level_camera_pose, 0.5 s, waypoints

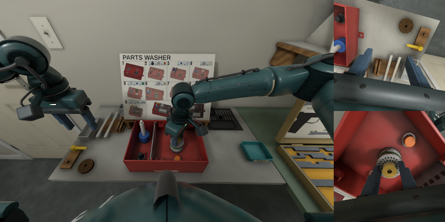R 43 387 260, 0 100 0, -58 0 -81, 36. L -273 275 235, 0 100 0, -100 0 1, 67. Base. Head 0 42. Camera 478, 0 67 74, 100 0 0
R511597315500600500442500419036 L432569309500600500400500501067 B500500500 E500500

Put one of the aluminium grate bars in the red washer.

R511596315500600500543500410036 L432569309499600500400499501067
